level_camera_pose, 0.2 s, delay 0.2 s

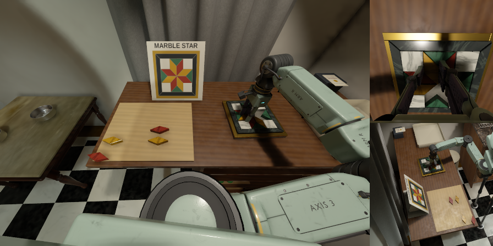R 303 452 402, 0 100 0, -4 0 100, 34. Base. Camera 1303, 0 79 61, 100 0 0
R576613350500600500496500600034 B500500500

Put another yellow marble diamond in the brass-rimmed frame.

R576613350500600500496500600049
